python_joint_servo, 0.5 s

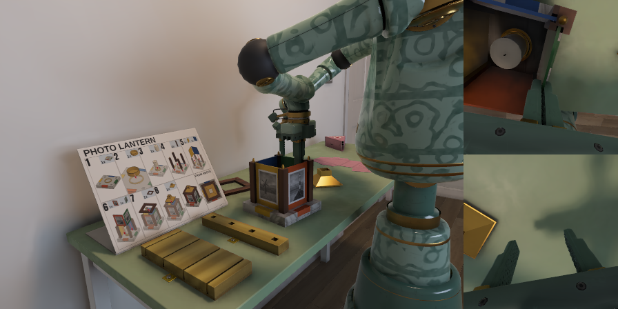R joints 77 56 -113 98 91 -64 -10, 401 -326 86, 1 1 -100, 97 -23 0, 62. L joints 75 8 -106 104 96 -92 102, 308 -21 147, -1 0 -100, -44 -90 1, 2. Torso joints 449. Base. Camera 128 904 394, 39 -89 -23, -92 -39 -5
right.servo_j([1.341, 0.973, -1.980, 1.703, 1.593, -1.123, -0.178])
right.gripper.move(0.062)
left.servo_j([1.314, 0.145, -1.843, 1.816, 1.680, -1.609, 1.777])
left.gripper.move(0.002)
torso.move(0.449)
base.move(0.000, 0.000, 0.000)

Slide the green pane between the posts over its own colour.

right.servo_j([1.332, 0.968, -1.975, 1.678, 1.598, -1.115, -0.096])
right.gripper.move(0.059)
left.servo_j([1.313, 0.142, -1.843, 1.812, 1.676, -1.607, 1.775])
left.gripper.move(0.022)
